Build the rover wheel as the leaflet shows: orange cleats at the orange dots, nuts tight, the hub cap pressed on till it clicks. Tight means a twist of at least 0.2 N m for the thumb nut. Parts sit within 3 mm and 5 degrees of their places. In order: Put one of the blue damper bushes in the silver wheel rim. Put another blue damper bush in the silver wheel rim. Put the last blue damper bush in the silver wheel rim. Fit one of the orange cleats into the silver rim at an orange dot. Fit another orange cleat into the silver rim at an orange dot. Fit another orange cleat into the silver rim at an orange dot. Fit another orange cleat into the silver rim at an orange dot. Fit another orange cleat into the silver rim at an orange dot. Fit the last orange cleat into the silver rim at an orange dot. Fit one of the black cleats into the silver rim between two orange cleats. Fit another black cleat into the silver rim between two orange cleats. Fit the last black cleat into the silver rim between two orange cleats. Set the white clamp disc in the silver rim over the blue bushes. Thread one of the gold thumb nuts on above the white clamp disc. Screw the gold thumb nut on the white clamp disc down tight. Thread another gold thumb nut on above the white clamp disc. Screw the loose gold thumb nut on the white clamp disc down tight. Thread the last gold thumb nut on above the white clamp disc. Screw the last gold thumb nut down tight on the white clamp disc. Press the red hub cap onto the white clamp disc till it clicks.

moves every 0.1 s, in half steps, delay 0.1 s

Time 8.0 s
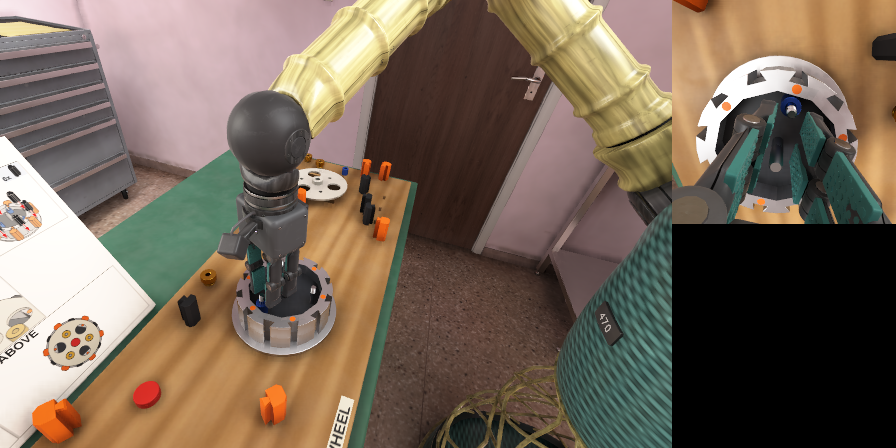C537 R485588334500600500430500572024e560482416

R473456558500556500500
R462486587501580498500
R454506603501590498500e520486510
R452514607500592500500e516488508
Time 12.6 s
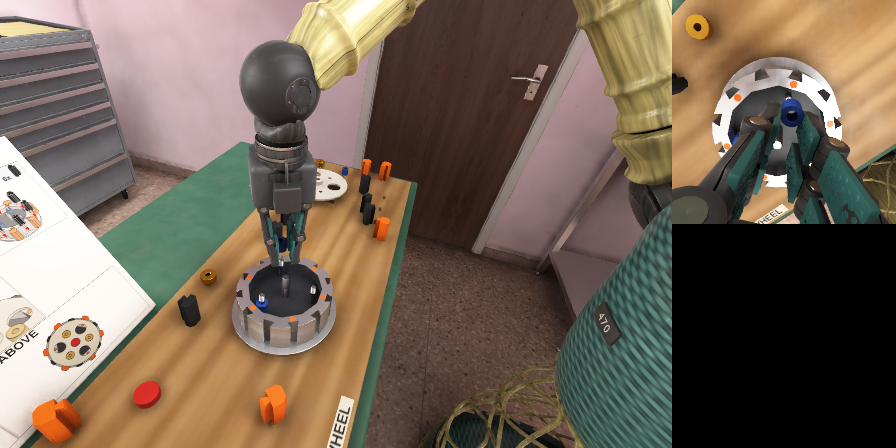C537 R488583343501600500596499529017e572463403

R500512500
hold
hold
hold
R501502498
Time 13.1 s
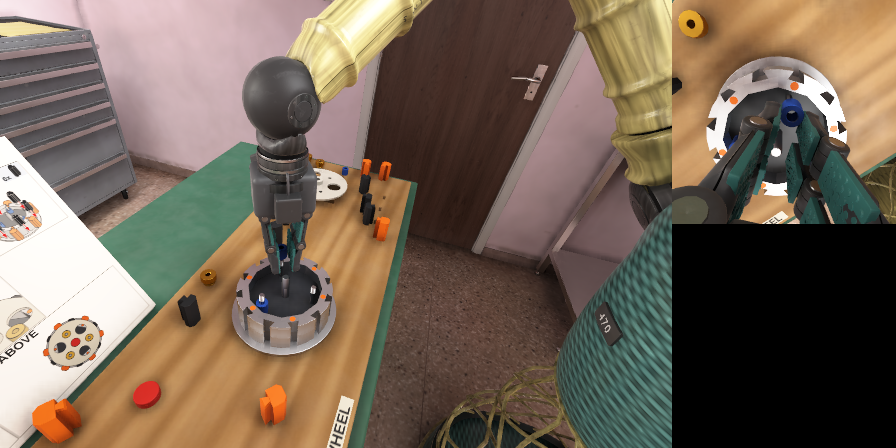C537 R488585343500600500596500530017e571464403

R499506497
R499510497
R498510499
R500510500
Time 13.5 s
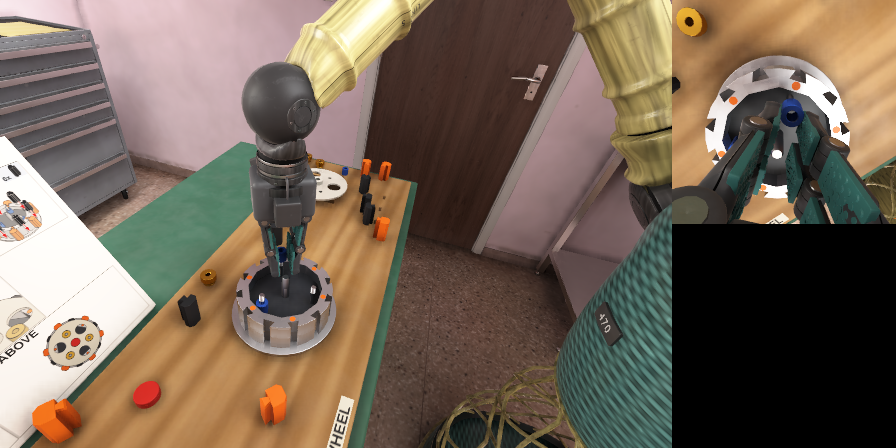C537 R488587342500600500596500530017e569465403

R500510500
R500508500
hold
hold
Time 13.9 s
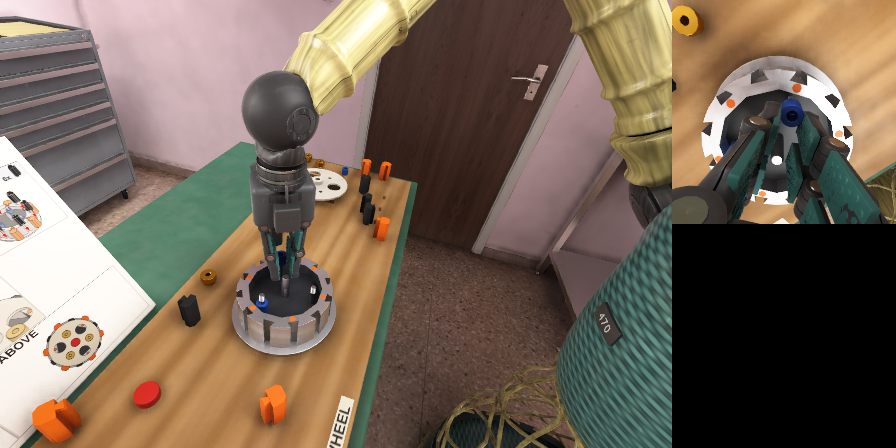C537 R488589342500600500596500529017e569465403

R500518500
R500536500
R500536500
R500524500500500500510
R501512498500500500507
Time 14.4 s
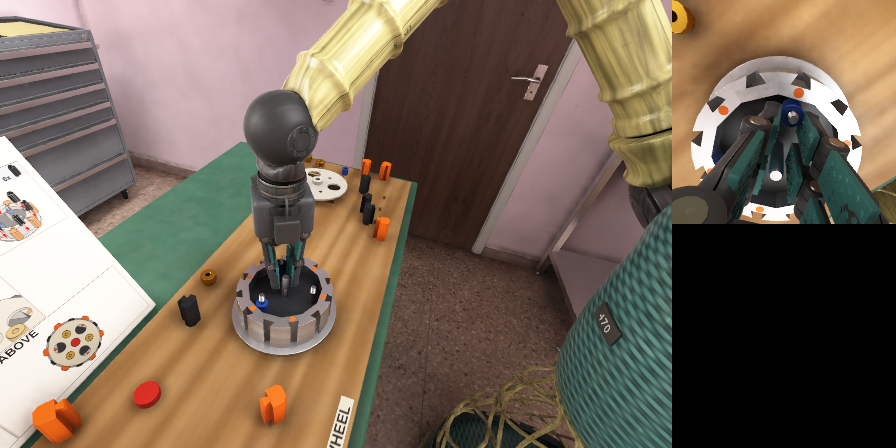C537 R488594342500600500596500529017e566467402

hold
hold
hold
R500500500
